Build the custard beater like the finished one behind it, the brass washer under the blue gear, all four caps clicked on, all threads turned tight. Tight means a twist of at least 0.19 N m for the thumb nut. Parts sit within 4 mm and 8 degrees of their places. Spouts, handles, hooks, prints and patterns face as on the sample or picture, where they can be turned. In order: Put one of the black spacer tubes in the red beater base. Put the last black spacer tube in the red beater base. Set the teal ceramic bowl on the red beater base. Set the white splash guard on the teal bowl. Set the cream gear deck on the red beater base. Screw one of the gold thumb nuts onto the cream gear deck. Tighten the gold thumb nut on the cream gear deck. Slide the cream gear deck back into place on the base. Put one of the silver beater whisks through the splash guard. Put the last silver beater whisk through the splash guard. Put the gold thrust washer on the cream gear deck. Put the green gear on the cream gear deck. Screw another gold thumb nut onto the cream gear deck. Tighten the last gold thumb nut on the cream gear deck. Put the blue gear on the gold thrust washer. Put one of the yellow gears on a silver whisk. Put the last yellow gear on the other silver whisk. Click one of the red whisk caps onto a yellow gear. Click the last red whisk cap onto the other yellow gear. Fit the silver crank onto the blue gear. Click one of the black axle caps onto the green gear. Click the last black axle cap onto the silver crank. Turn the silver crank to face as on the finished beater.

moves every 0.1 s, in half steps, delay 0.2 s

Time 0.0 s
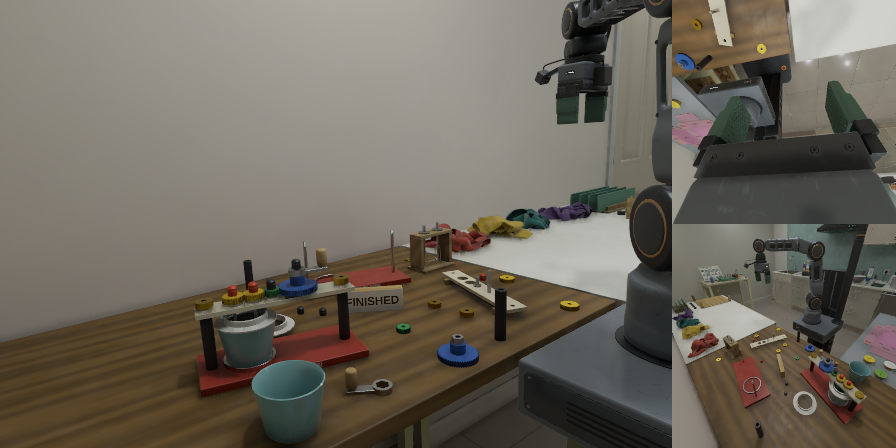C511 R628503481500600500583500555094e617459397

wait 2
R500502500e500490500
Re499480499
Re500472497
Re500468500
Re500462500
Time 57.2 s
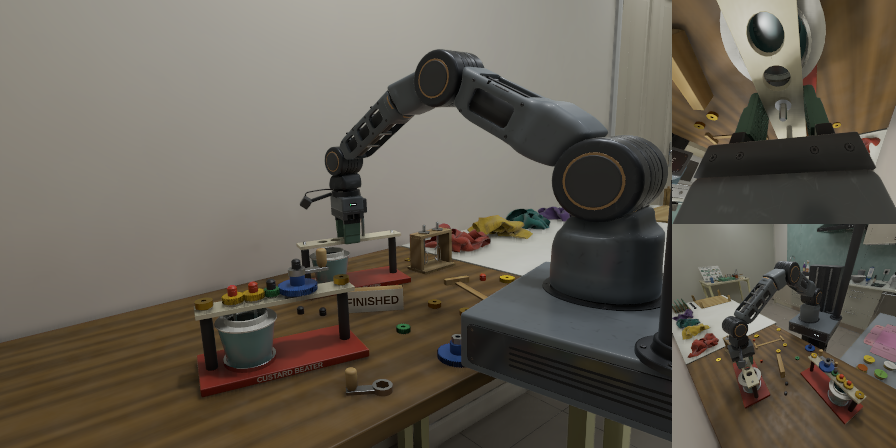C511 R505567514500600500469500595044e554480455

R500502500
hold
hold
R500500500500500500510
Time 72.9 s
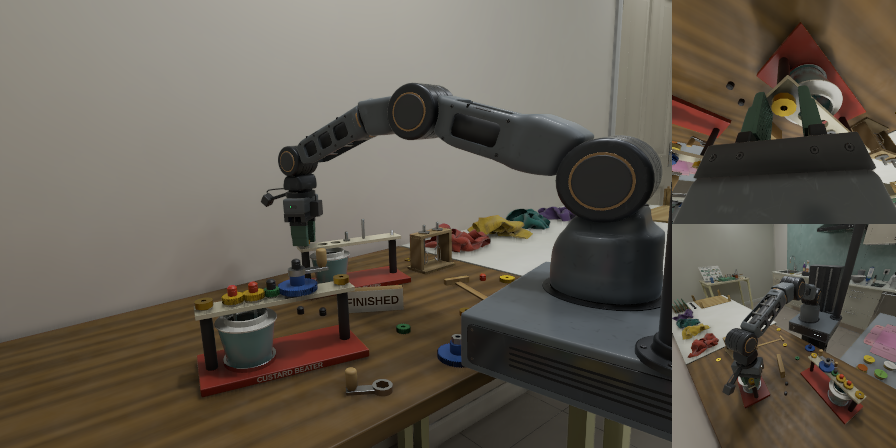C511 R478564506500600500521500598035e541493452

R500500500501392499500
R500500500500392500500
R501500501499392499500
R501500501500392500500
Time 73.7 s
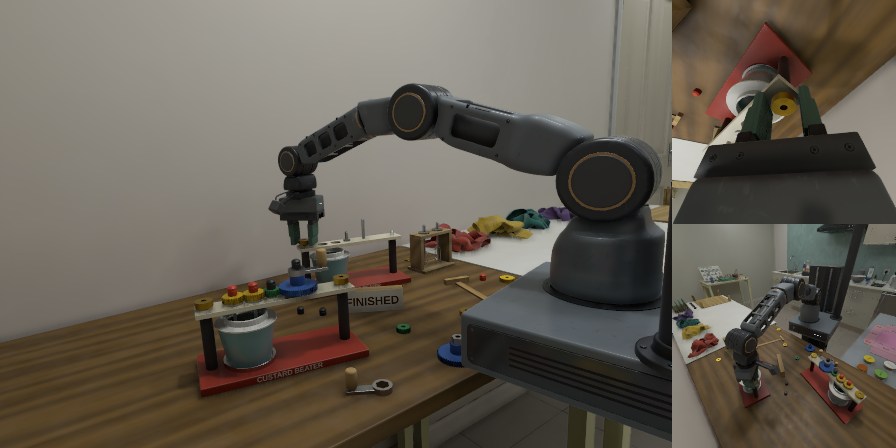C511 R479564506500600500402500521035e541493452

R500500500500392500500
R500500500500416500500
R500500500500456500500
hold
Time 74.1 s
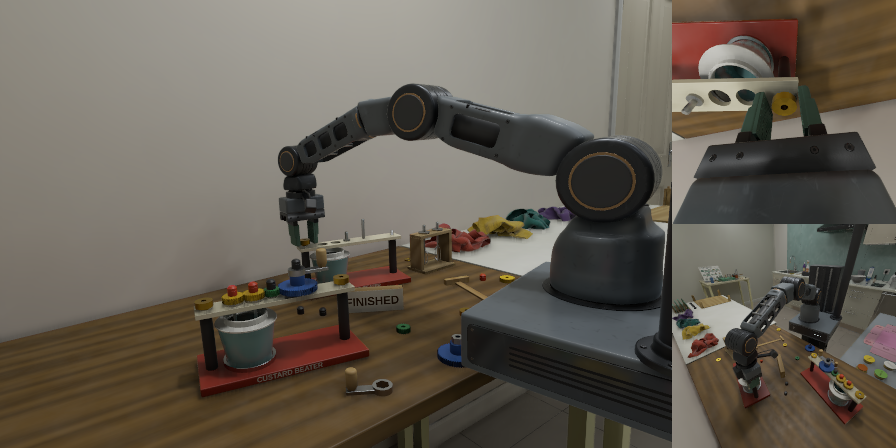C511 R479564506500600500415500447035e541493452

hold
R500500500500502500483
hold
R500500500500500500500
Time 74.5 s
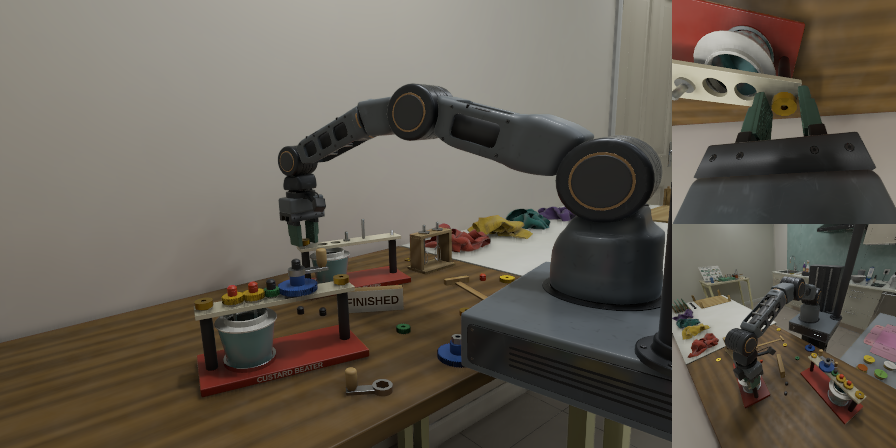C511 R479564506500600500422500438035e541493452

hold
hold
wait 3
R501500499500544500500
R501500499500588500500
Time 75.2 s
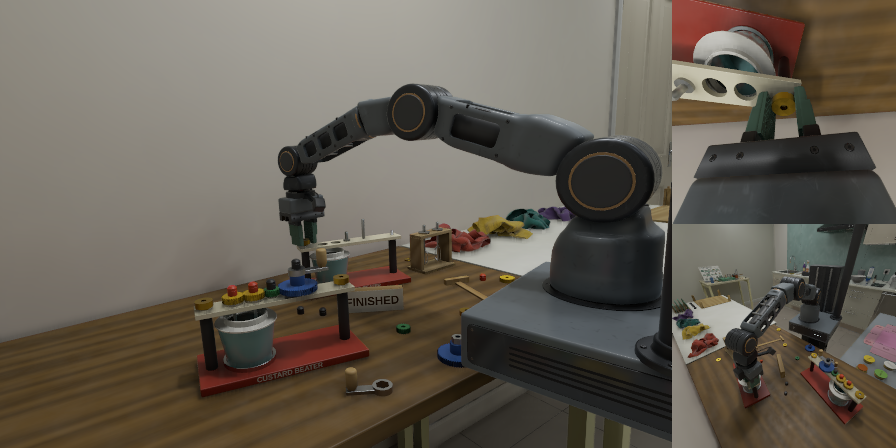C511 R478564506500600500421500438027e541493452

R500500500500606500500
R500500500500606500500
R500500500500608500500
R500500500500608500500
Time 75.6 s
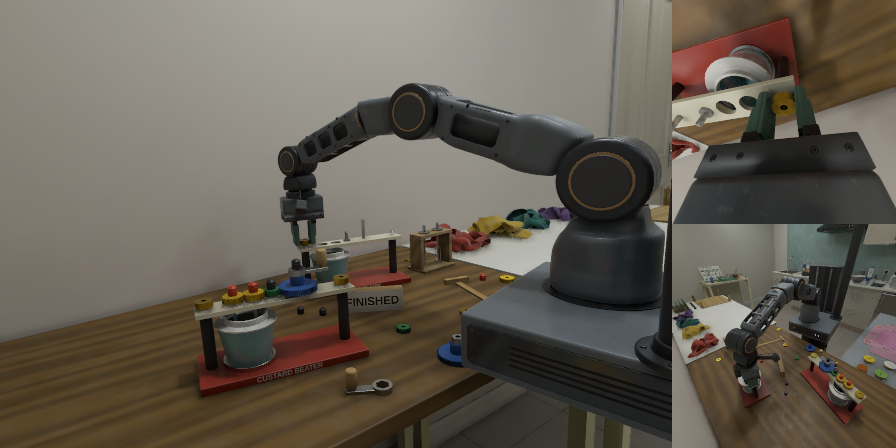C511 R479564506500600500401500483027e541493452

R500500500500608500500
R500500500500610500500
R500500500500610500500
R500500500500608500500
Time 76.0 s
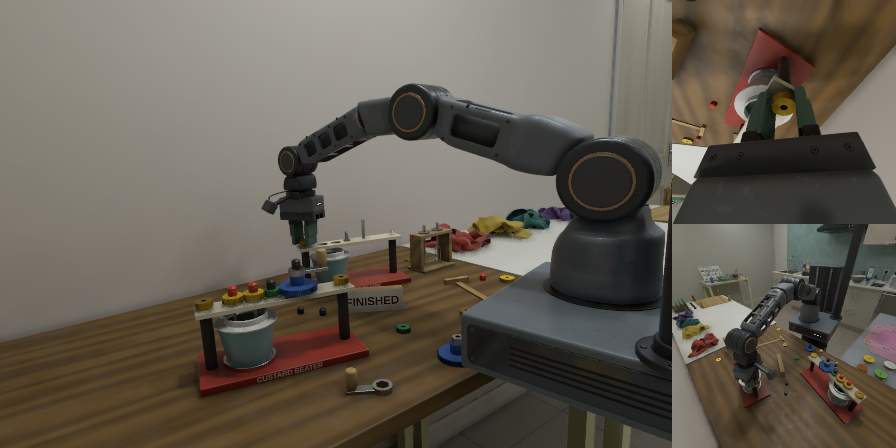C511 R479564506500600500418500557027e541493452

R500500500500608500500
R500500500500608500500
R499500501500608500500
R499500501500610500500
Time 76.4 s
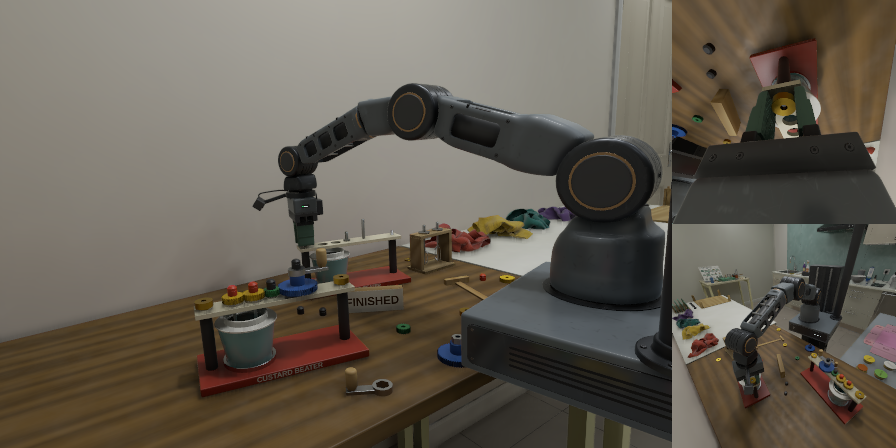C511 R479564506500600500483500599027e541493452

R500500500500610500500
R500500500500610500500
R500500500500608500500
R500500500500608500500
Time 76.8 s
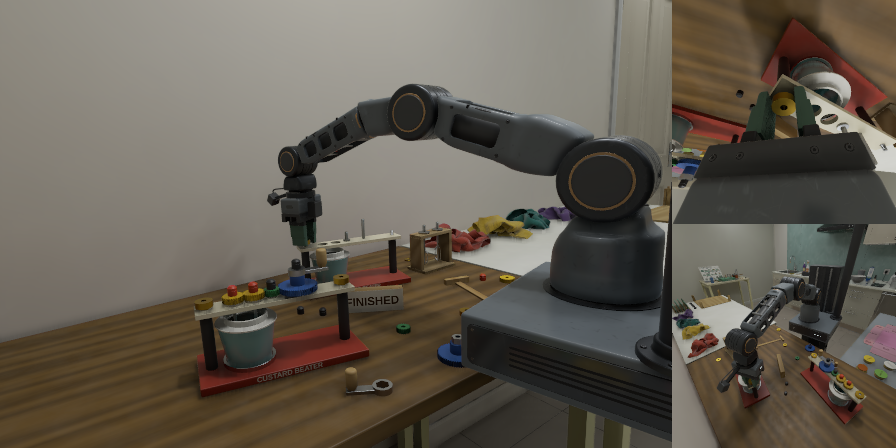C511 R479564506500600500558500581027e541493452

R500500500500608500500
R500500500500608500500
R500500500500608500500
R501500501500608500500
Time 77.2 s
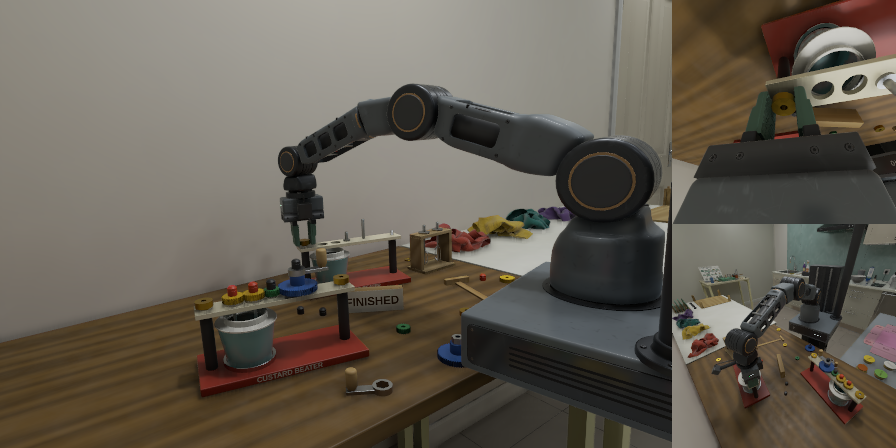C511 R479564506500600500599500516027e541493452

R501500501500610500500
R501500501500610500500
R501500501500608500500
R501500501500608500500
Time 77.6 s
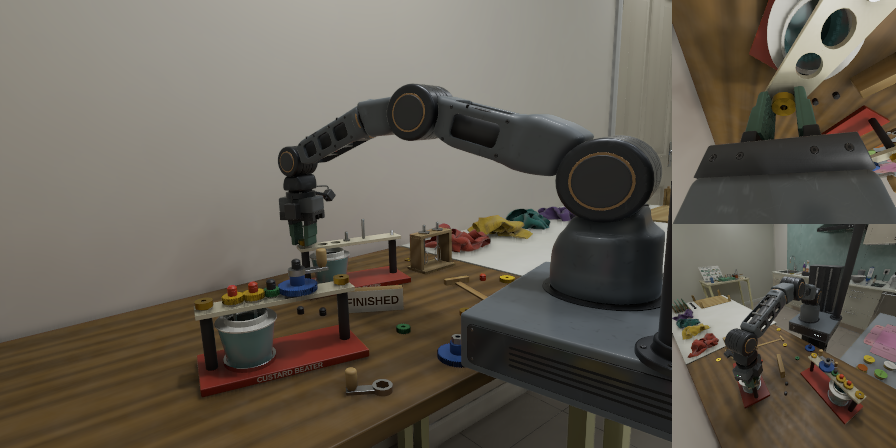C511 R478564506500600500581500442027e541493452

R501500501500608500500
R503500500500608500500
R503500500500608500500
R501500499500602500500
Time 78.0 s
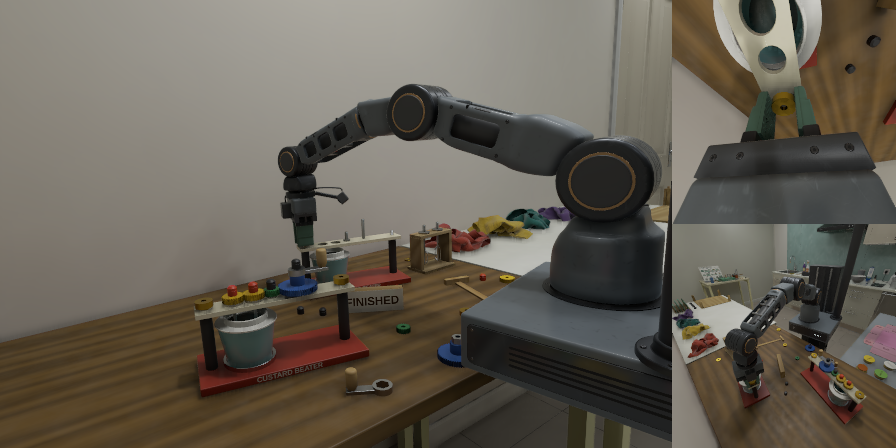C511 R478564506500600500516500401027e541494452

R500500500500564500500
R500500500500524500500
hold
hold
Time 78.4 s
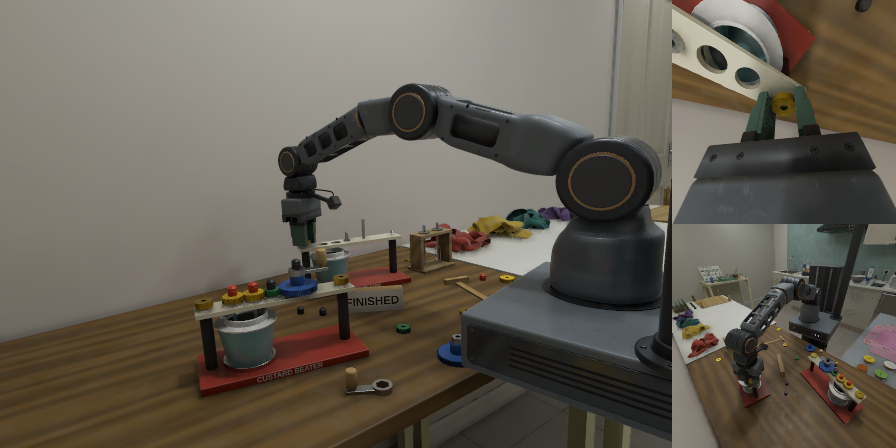C511 R479564506500600500452500412027e541493452

R500500500500500500510
R500500500500500500508
hold
hold
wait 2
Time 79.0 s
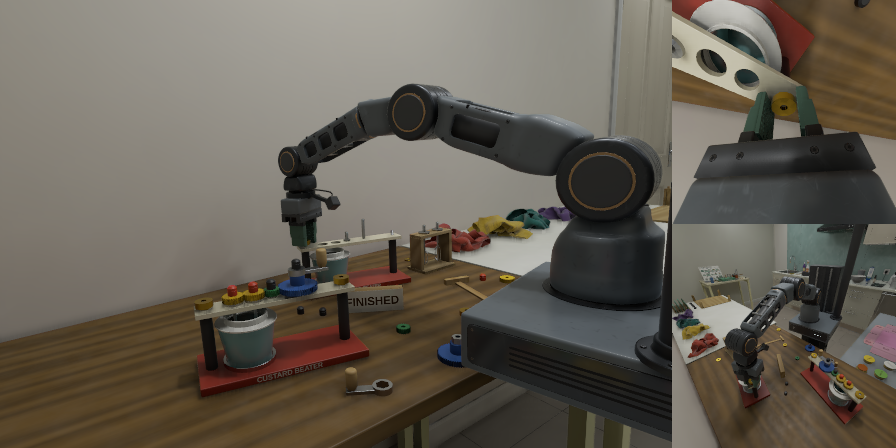C511 R479565506500600500450500413034e541493452

R500500500500492500500
R500500500500456500500
R500500500500418500500
R500500500500396500500
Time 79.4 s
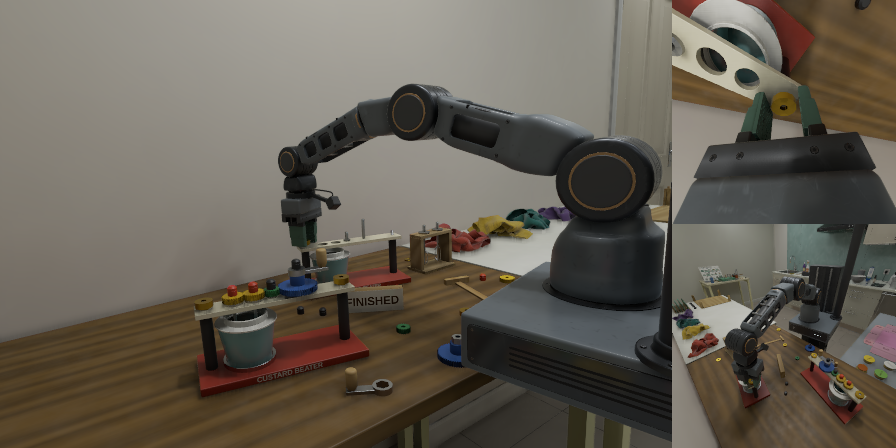C511 R478565506500600500455500411035e541493452

R500500500500392500500
R501500501500392500500
R501500501500392500500
R500500500500392500500
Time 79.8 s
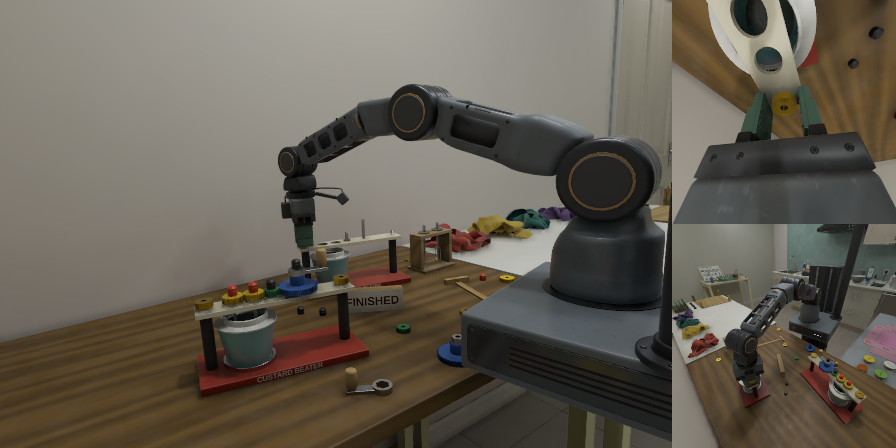C511 R478565506500600500527500404035e541494452

R500500500500392500500
R500500500500392500500
R500500500500392500500
R501500499500392500500
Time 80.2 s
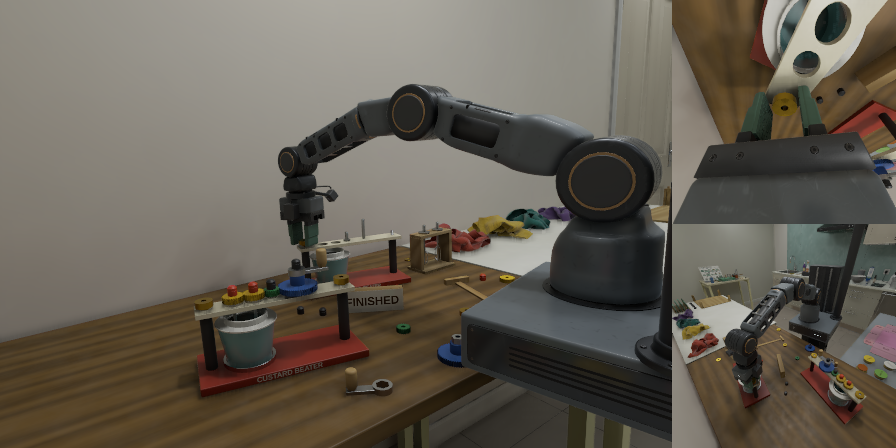C511 R478565506500600500587500451035e541494452

R501500499500392500500
R500498500500390500500
R499500501500392500500
R500500500500392500500
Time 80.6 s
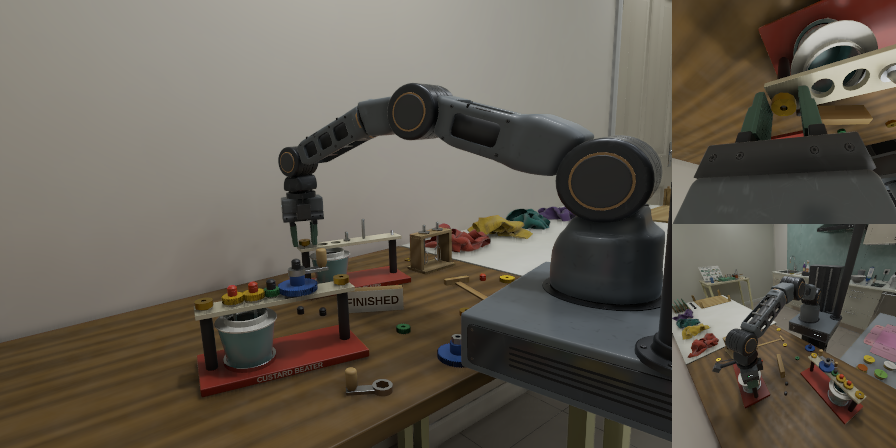C511 R479565506500600500596500527035e541493452

R500500500500392500500
R500498500500392500500
R500500500500392500500
R500500500500392500500
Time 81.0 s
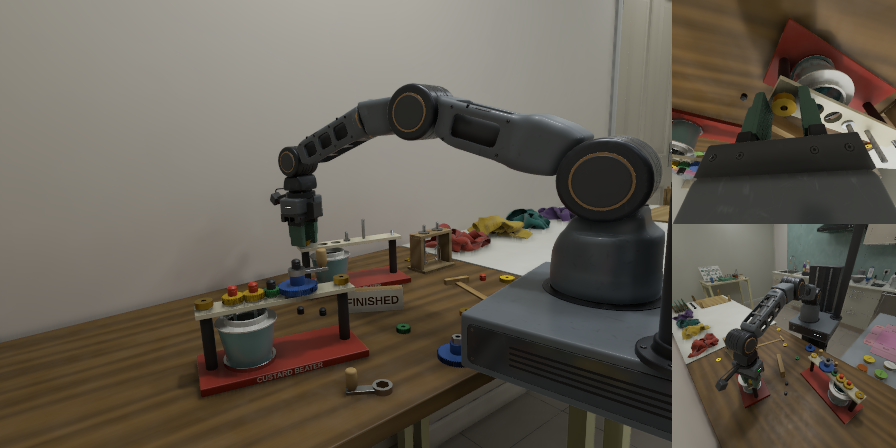C511 R479564506500600500549500587035e541493452

R500500500500392500500
R500500500500392500500
R500500500500392500500
R500500500500392500500
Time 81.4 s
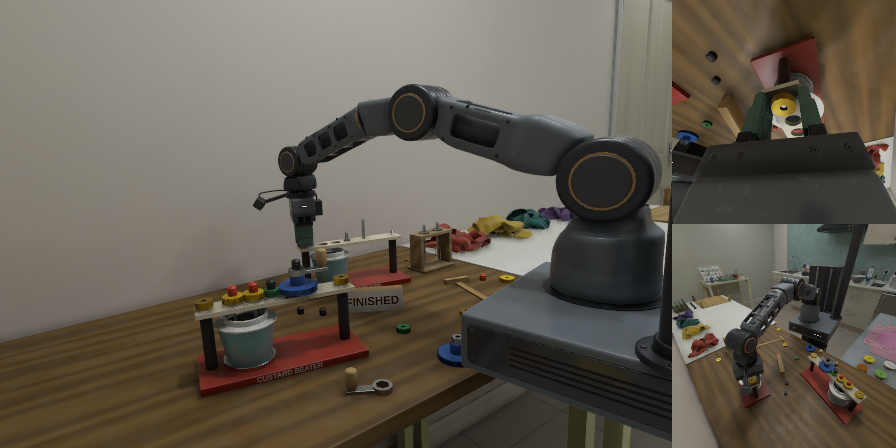C511 R479565506500600500473500596035e541494452

R500500500500390500500
R500500500500390500500
R500500500500392500500
R500500500501392501500
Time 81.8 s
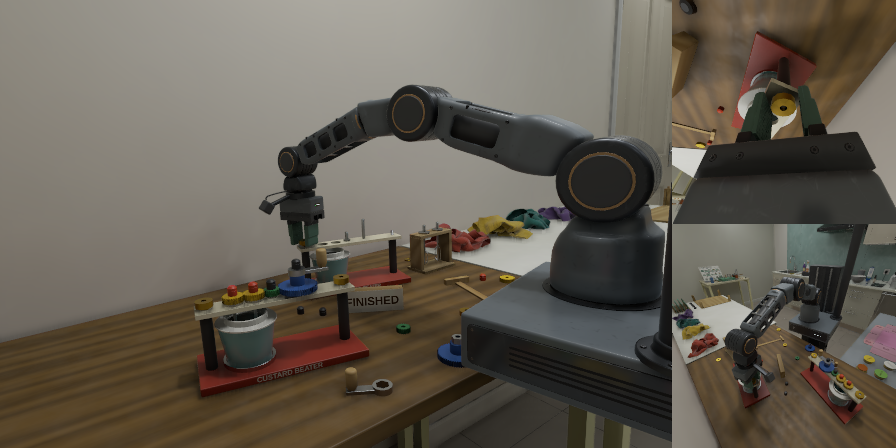C511 R478565506500600499413501549035e541494452

R500500500501392501500
R500498500500392500500
R500500500500400500500
R500500500500434500500
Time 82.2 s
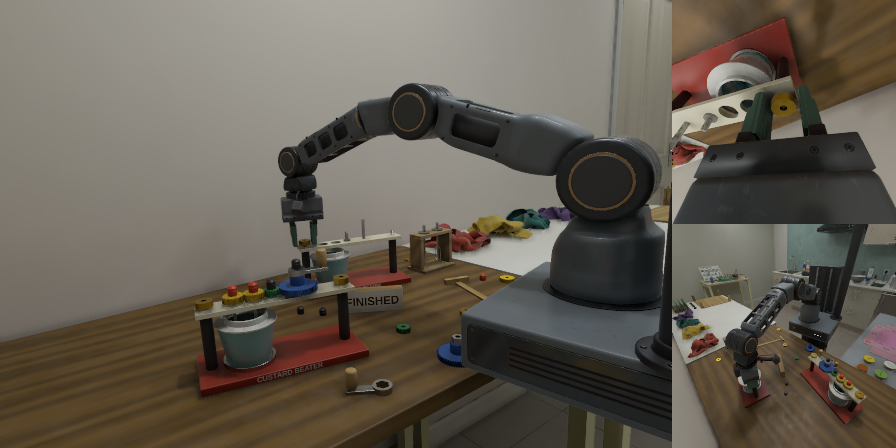C511 R479565506500600500404500473035e541493452

hold
hold
R500500500500500500483
hold
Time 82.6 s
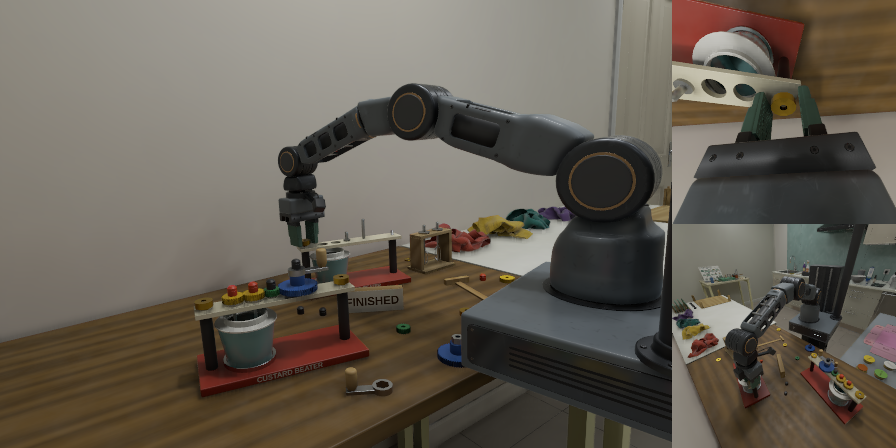C511 R478564506500600500421500438035e541493452

hold
hold
R500500500
hold
hold
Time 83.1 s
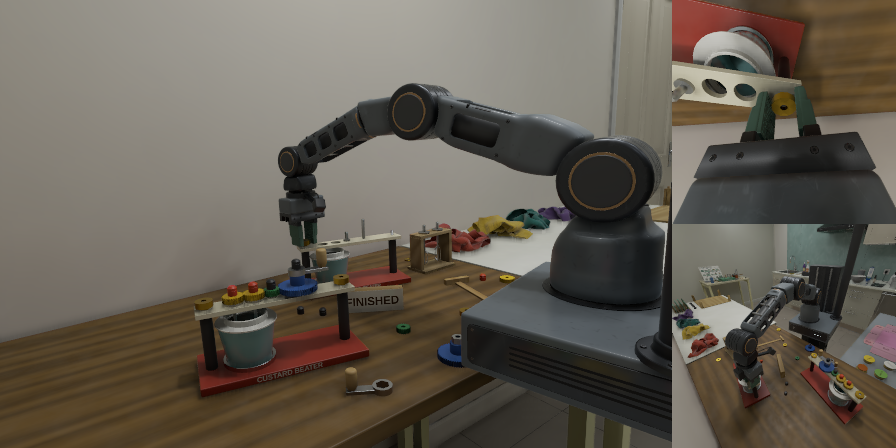C511 R479564506500600500421500438027e541493452

hold
R500500500500544500500
R500500500500588500500
R500500500500608500500
R500502500500608500500
R500500500500608500500
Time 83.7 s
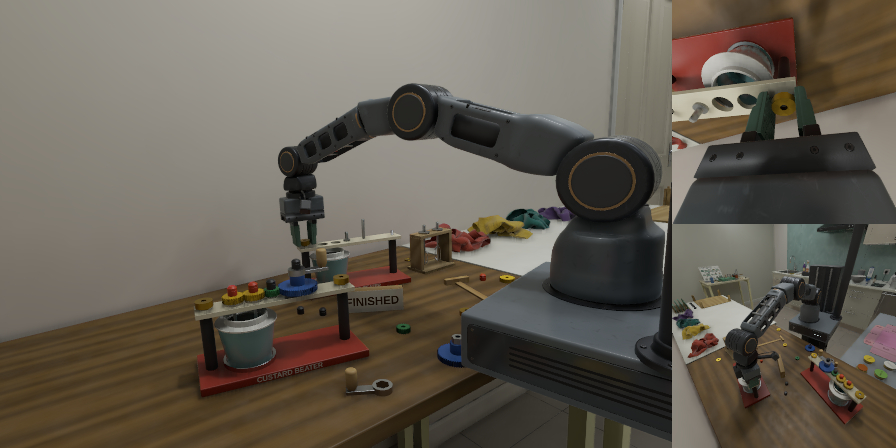C511 R479564506500600500403500474027e541493452

R500500500500606500500
R500500500500608500500
R500500500500608500500
R500500500500608500500
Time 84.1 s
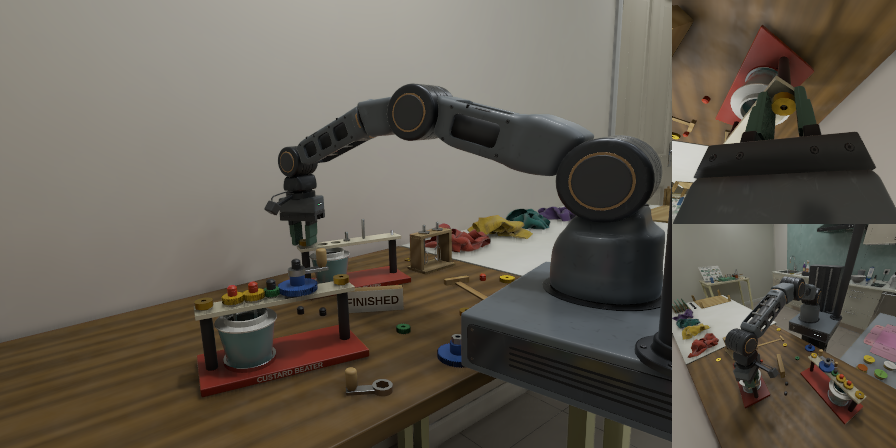C511 R479565506500600500413500550027e541493452

R500500500500608500500
R500500500500608500500
R500500500500610500500
R500500500500610500500
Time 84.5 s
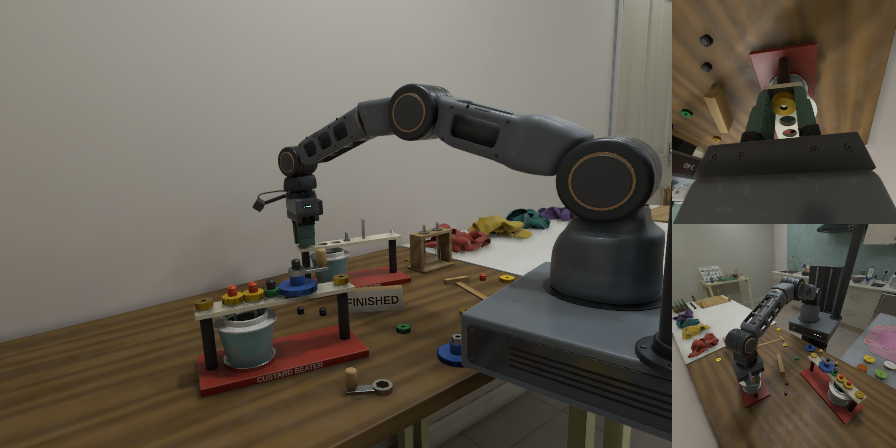C511 R479565506500600500474500597027e541493452

R500500500500610500500
R499500501500608500500
R499500501500608500500
R500500500500608500500
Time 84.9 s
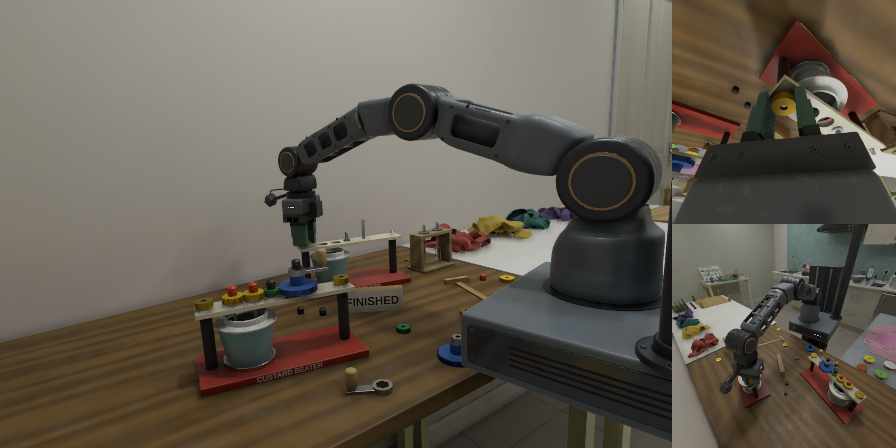C511 R479565506500600500550500587027e541493452

R500500500500608500500
R500500500500610500500
R500500500500608500500
R500502500500608500500
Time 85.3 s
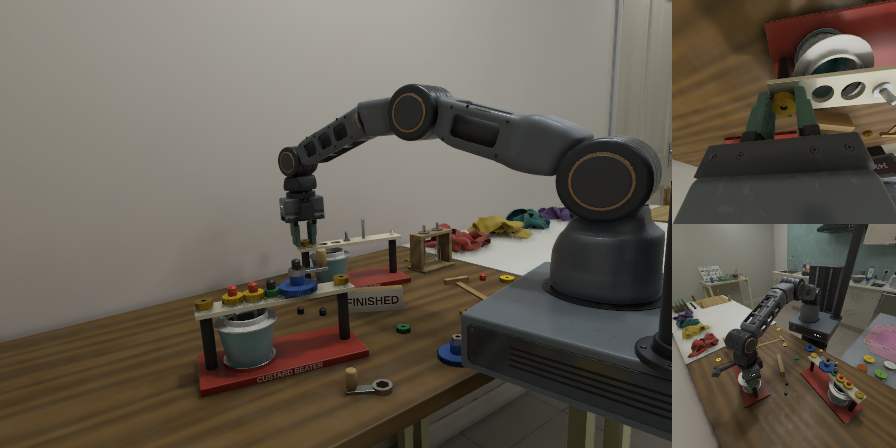C511 R479565506500600500597500526027e541493452

R500502500500608500500
R500500500500608500500
R500500500500608500500
R500500500500608500500
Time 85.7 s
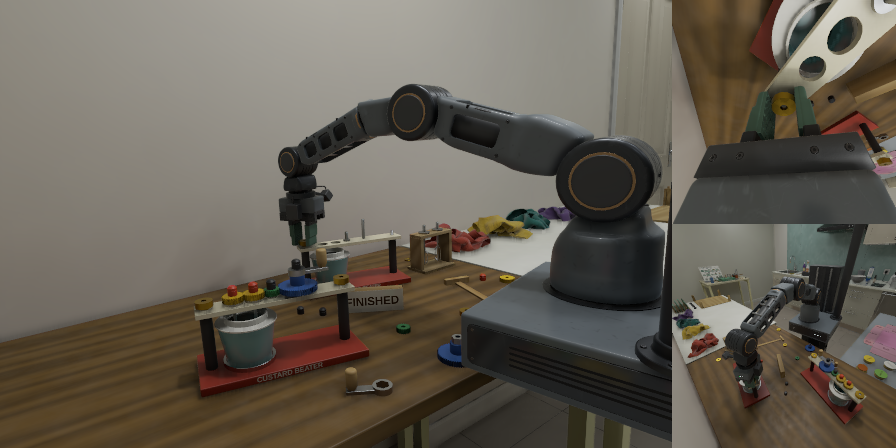C511 R478565506500600500586500450027e541494452

R501500501500608500500
R501500501500608500500
R500500500500610500500
R501502499500608500500
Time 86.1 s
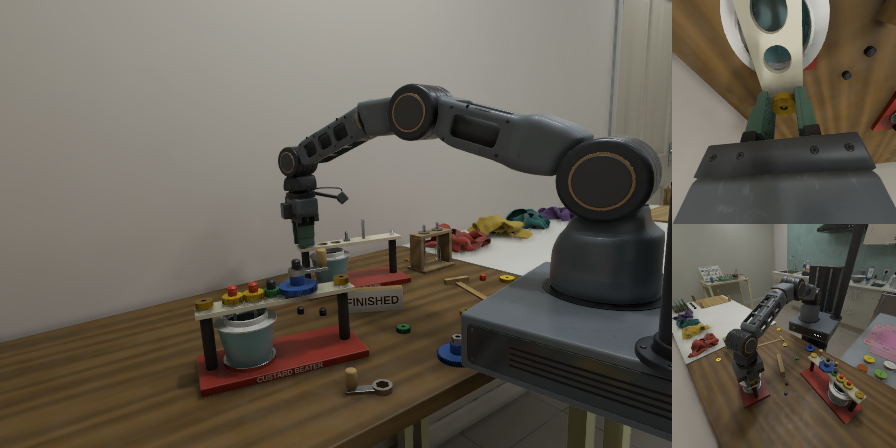C511 R478565506500600500526500403027e541493452

R501502499500600500500
R500500500500564500500
R500500500500526500500
hold
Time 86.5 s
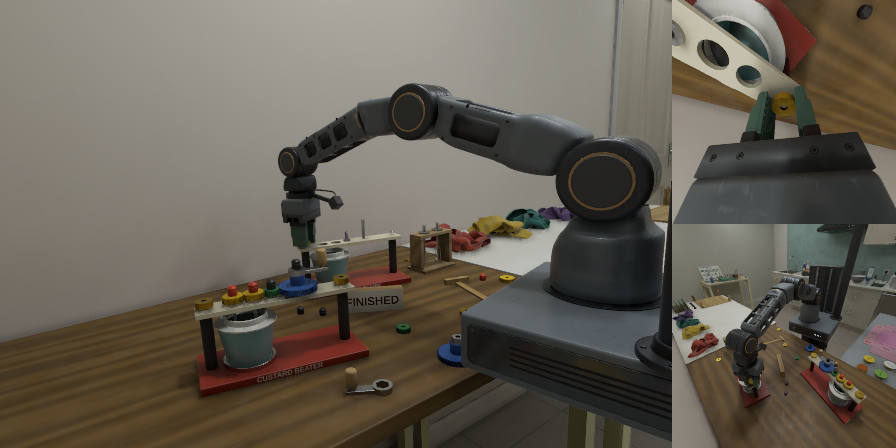C511 R478565506500600500454500411027e541493452

hold
R500500500500500500510
R500500500500500500507
hold
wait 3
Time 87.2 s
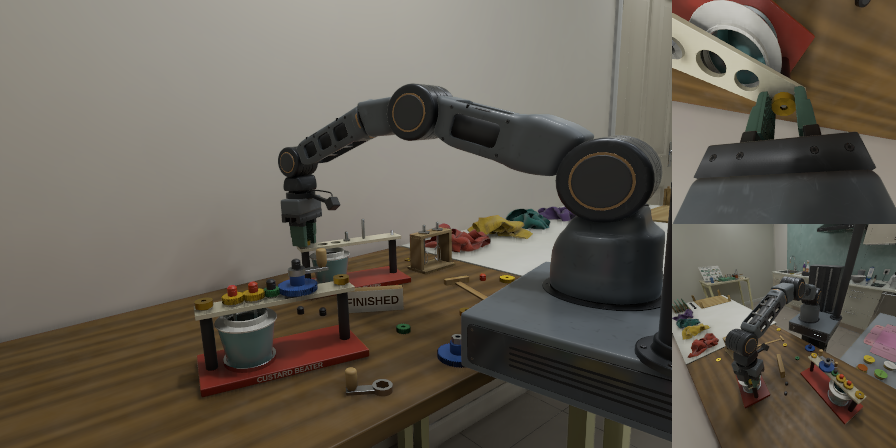C511 R478565506500600500450500413027e541493452

R500500500500492500500
R500500500500454500500
R500500500500414500500
R500500500500392500500
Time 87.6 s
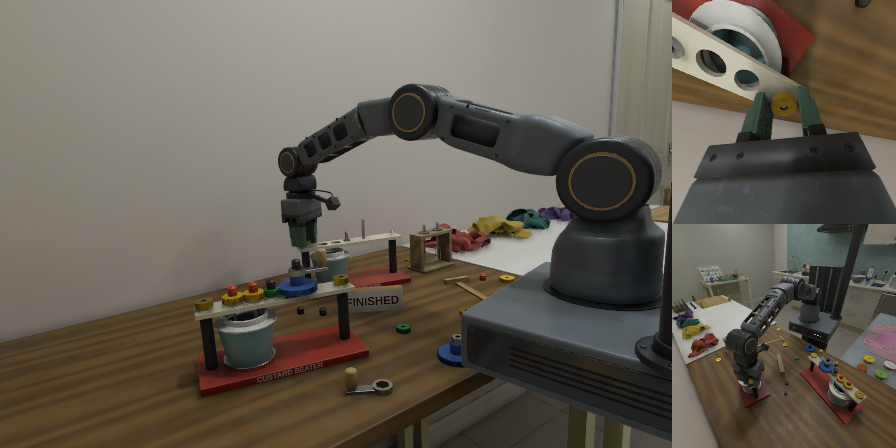C511 R478565506500600500452500412034e541493452

R501500501500386500500
R501500501500386500500
R500500500500386500500
R500500500500386500500
